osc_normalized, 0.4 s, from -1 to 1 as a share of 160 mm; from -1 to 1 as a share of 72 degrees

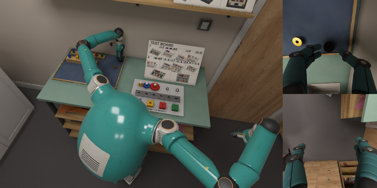R 272 -555 1013, 0 0 -100, 89 46 0, 126, tips 0 -75 146, 12 74 147, -12 74 147. L 534 474 856, 1 -1 -100, 93 36 0, 44, tips 0 31 146, 12 -30 147, -12 -30 146. Base. Camera -279 -306 1824, 50 33 -80, 60 -80 5

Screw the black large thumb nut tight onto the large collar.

[0.000, 0.000, 0.000, 0.000, 0.000, 0.000, -1.00, 0.000, 0.000, 0.000, 0.000, 0.000, 0.000, 0.000, 0.000, 0.000, -0.002, -0.004, -0.123, 0.003, 0.007, 0.000, 0.30, 0.000, 0.000, 0.000, 0.000, 0.000, 0.000, 0.000, 0.000, 0.000, 0.000, 0.000, 0.000]
